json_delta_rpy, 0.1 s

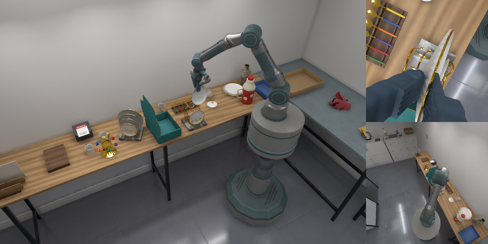R 566 75 1100, 2 -9 -100, -91 40 -5, 6. Base. Camera -160 1522 2283, 37 -63 -68, -87 -50 -1

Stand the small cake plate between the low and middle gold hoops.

{"arm": {"position": {"x": 2.6, "y": 9.7, "z": -2.7}, "rotation": {"roll": 0.5, "pitch": -1.3, "yaw": -2.2}, "grip": 0.00}}
